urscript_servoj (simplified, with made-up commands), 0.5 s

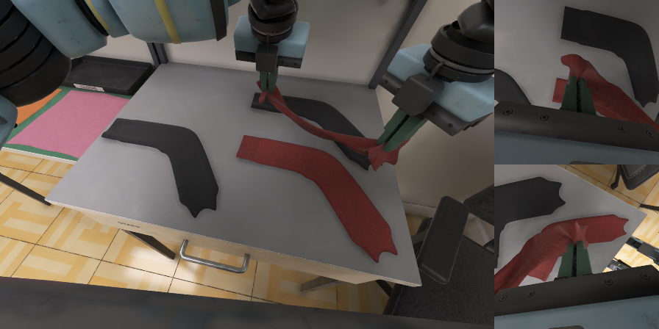R joints 137 47 -82 114 104 -101 130, 464 -202 264, -1 1 -100, -87 -49 0, 3. L joints 137 9 -87 76 86 -89 59, 610 -6 257, 26 -3 -97, -15 -99 -1, 3. Torso joints 259. Base. Head 5 55. Camera 230 6 507, 57 5 -82, 8 -100 0
right: servoj([2.3882, 0.8156, -1.4285, 1.9949, 1.8186, -1.7618, 2.2736])
right: rq_move(248)
left: servoj([2.3835, 0.1524, -1.5199, 1.3289, 1.5023, -1.5618, 1.0241])
left: rq_move(247)
set_torso([0.259])
set_base([0.000, 0.000, 0.0000])
set_head([0.0851, 0.9592])

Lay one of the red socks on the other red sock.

right: servoj([2.4231, 0.9185, -1.4553, 2.0269, 1.8267, -1.7756, 2.2007])
right: rq_move(252)
left: servoj([2.4016, 0.0471, -1.5293, 1.2328, 1.5247, -1.5612, 1.0319])
left: rq_move(250)
set_torso([0.256])
set_head([0.0826, 0.9583])
